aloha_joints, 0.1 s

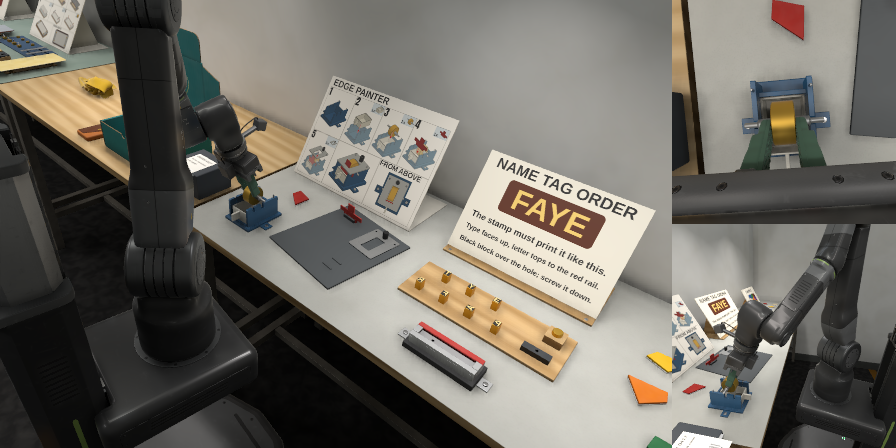R joints -54 16 121 -29 31 68, 363 228 88, 36 6 -93, 17 -99 0, 23. Torso joints 343. Camera -159 -689 714, 55 62 -57, 78 -62 7
[-0.949, 0.277, 2.105, -0.508, 0.549, 1.193, 0.21, 0.343]

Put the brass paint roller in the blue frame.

[-0.950, 0.279, 2.109, -0.515, 0.543, 1.201, 0.00, 0.343]
